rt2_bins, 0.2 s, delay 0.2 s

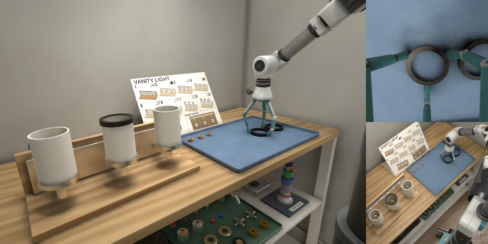R 441 -575 17, 0 0 -100, -75 -66 0, 82, tips 0 -46 199, 42 24 199, -41 24 199. Base. Camera 36 349 369, 66 -69 -30, -73 -68 -3

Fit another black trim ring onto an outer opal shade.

0 128 129 140 128 128 128 159 128 128 128 128 128 128 128 128 128 128 128 128
